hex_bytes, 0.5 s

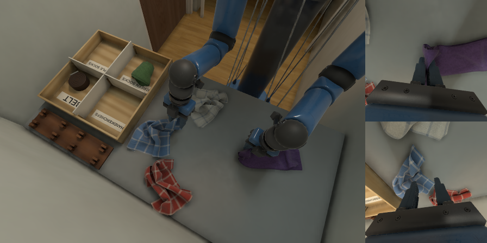R -46 615 252, -13 97 -20, 82 -1 -57, 39. L 221 679 167, -17 98 9, 82 19 -54, 11. Base. Camera 731, -4 93 37, 100 4 0

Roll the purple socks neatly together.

80080080080080080097080C903786AB2780623F16800800800
